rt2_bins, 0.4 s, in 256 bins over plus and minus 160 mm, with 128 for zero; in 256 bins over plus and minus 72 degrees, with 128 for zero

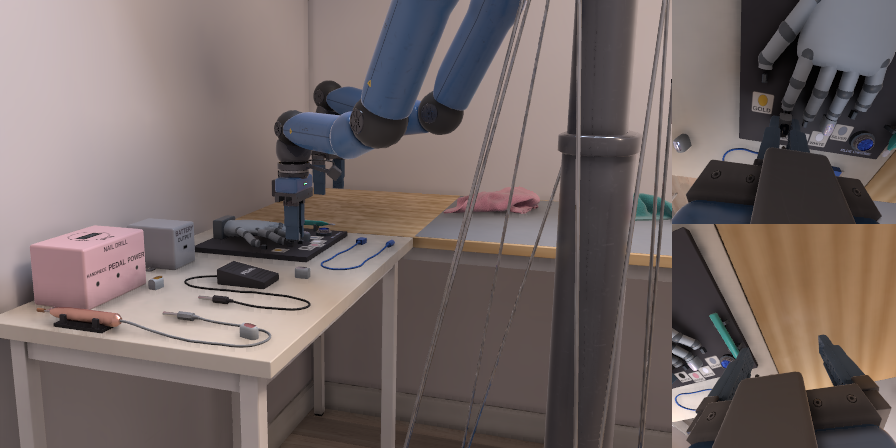R 549 -330 102, 0 0 -100, 0 -100 0, 94. L 495 -54 45, 0 0 -100, 11 -99 0, 15. Base. Camera -258 1288 387, 43 -88 -21, -90 -44 0

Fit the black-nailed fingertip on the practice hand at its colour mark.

0 128 128 128 128 128 128 0 132 129 121 128 128 128 254 128 128 128
